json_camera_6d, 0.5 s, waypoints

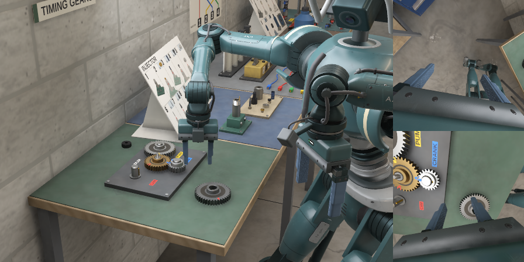R 4 83 1484, 0 91 42, 100 0 0, 57. L 224 113 942, 0 91 42, -29 -40 87, 110. Base. Camera 789, 0 -91 -42
{"right": {"position": [0.004, 0.083, 1.484], "rotation": [-0.004, -0.425, 0.905, 1.000, 0.001, 0.004], "gripper": 0.057}, "left": {"position": [0.224, 0.113, 0.942], "rotation": [-0.956, 0.125, -0.266, -0.294, -0.404, 0.866], "gripper": 0.110}, "base": [0.000, 0.000, 0.000]}

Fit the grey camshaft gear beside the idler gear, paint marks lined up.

{"right": {"position": [0.045, 0.126, 1.441], "rotation": [0.429, -0.380, 0.819, 0.903, 0.178, -0.390], "gripper": 0.057}, "left": {"position": [0.224, 0.113, 0.942], "rotation": [-0.956, 0.125, -0.266, -0.294, -0.405, 0.866], "gripper": 0.110}, "base": [0.000, 0.000, 0.000]}
